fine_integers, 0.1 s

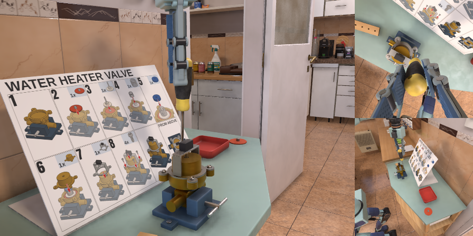R 500 197 1107, 0 0 -100, 62 -78 0, 33. Base. Camera 239 718 1157, 44 -87 -23, -90 -44 -3
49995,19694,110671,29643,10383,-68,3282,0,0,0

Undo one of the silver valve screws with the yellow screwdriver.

49859,19679,110571,26160,17367,-68,2344,-11,5,0
